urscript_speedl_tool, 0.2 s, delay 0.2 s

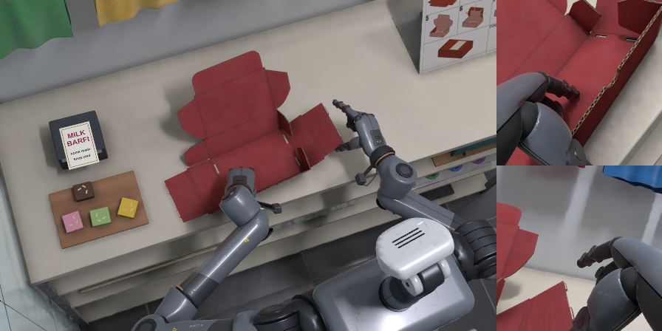R 344 1684 735, -54 71 45, -4 -56 83, 72, tips 17 -14 121, 29 105 123, 6 44 75, -13 40 67. L 109 1765 573, 7 100 -6, 1 -7 -100, 75, tips 18 14 122, 30 -111 121, 6 -44 75, -13 -40 67. Base. Camera 1779, 6 94 34, 100 -6 0

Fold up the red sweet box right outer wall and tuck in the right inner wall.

speedl(in_tool([0.024, 0.019, 0.037, 0.44, 0.29, 0.30]), a=5) # right
rq_move(96) # right
set_thumb([0.001, 0.006, 0.000]) # right
set_index([0.000, 0.000, 0.000]) # right
set_middle([0.000, 0.000, 0.000]) # right
set_ring([0.000, 0.000, 0.000]) # right
speedl(in_tool([-0.022, -0.005, -0.006, -0.01, -0.06, 0.27]), a=5) # left
rq_move(98) # left
set_thumb([0.000, 0.000, 0.000]) # left
set_index([-0.005, 0.010, 0.000]) # left
set_middle([0.000, 0.000, 0.000]) # left
set_ring([0.000, 0.000, 0.000]) # left
set_base([0.000, 0.000, 0.00])
